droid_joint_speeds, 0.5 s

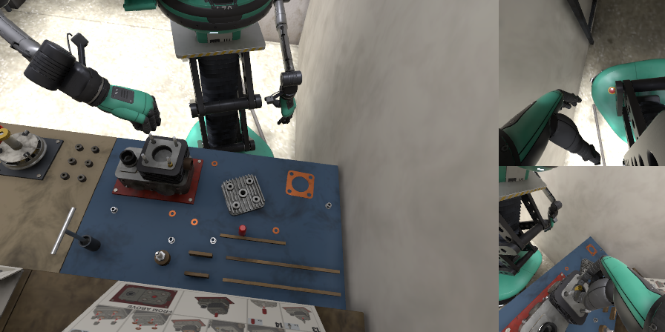R joints 70 89 -66 126 118 -65 -54, 347 -233 993, 0 0 -100, 10 100 0, 1, tips 15 35 124, 16 59 125, 6 43 72, -10 40 64, -21 39 57. L joints -48 5 0 122 1 -75 34, 73 212 636, -59 -27 -76, -63 -43 65, 96, tips 15 12 123, 21 -106 124, 4 -106 125, -13 -107 122, -28 -104 102. Torso joints 275. Base. Camera 779 -119 1522, -46 16 -87, 23 97 6

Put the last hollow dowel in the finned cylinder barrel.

[-0.03, 0.01, -0.02, 0.00, -0.01, 0.03, -0.03, 1.00, 0.000, 0.000, 0.000, 0.000, 0.000, 0.000, 0.000, 0.000, 0.000, 0.000, 0.000, 0.000, 0.000, 0.000, 0.000, 0.00, 0.00, 0.00, 0.00, 0.00, 0.00, 0.00, 0.00, 0.000, 0.000, 0.000, 0.000, 0.000, 0.000, 0.000, 0.000, 0.000, 0.000, 0.000, 0.000, 0.000, 0.000, 0.000, 0.000, 0.000, 0.000, 0.000]
